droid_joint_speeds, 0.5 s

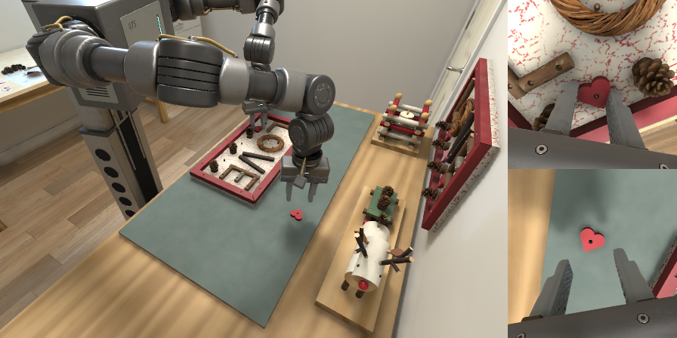R joints 99 22 -120 66 -69 18 37, 637 -283 90, 0 -1 -100, -99 -15 0, 46. L joints 97 10 -117 108 -64 -2 -55, 450 92 39, 0 0 -100, -87 -49 0, 31. Torso joints 754. Base. Camera 619 -780 630, -15 72 -68, 98 21 0

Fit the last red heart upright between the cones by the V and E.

[-0.20, -0.02, -0.01, -0.10, 0.14, -0.08, -0.03, 0.59, 0.05, 0.01, 0.03, 0.05, -0.03, 0.04, 0.04, 0.58, 0.000, 0.000, 0.000, 0.000]
